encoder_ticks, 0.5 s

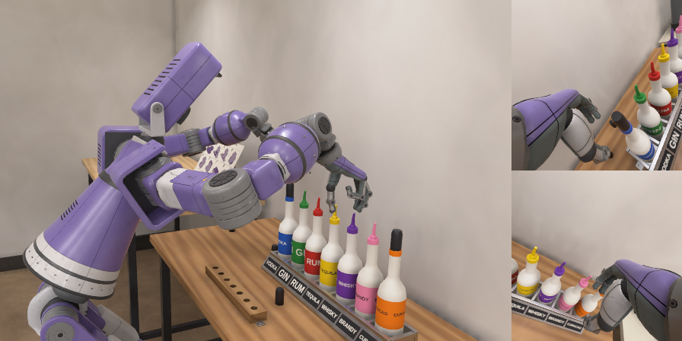R joints 151 83 -97 111 -100 82 -143, 484 -391 367, 0 0 -100, 99 -17 0, 52, tips 15 13 124, 24 80 126, 6 80 125, -10 40 66. L joints 117 39 -66 98 71 -79 31, 586 90 331, 1 -1 -100, -90 44 -1, 52, tips 15 -13 124, 23 -81 126, 6 -81 125, -10 -40 66. Torso joints 381. Base. Camera -205 -1298 703, 43 88 -22, 90 -43 2
3764,2992,947,3313,906,2977,427,52,15,13,124,24,80,126,6,80,125,-10,40,66,3374,2487,1292,3166,2854,1146,2401,52,15,-13,124,23,-81,126,6,-81,125,-10,-40,66,381,0,0,2048

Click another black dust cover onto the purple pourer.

3764,2992,946,3313,906,2976,426,52,15,14,124,24,80,126,6,80,125,-10,40,66,3329,2559,1293,3222,2827,1159,2430,53,15,-13,124,23,-80,125,6,-81,125,-10,-41,66,381,0,0,2048
